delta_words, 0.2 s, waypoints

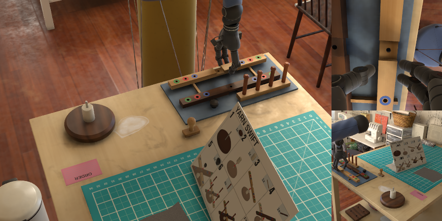R 233 1216 1555, 0 100 0, -40 0 92, 45, tips 0 -34 176, 15 33 178, -15 32 178. Base. Camera 2163, -1 69 73, 100 2 0

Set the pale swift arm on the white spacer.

R left 1 down 7 tipaway 0 close 11t500502500i500499500m500499500 B500500500
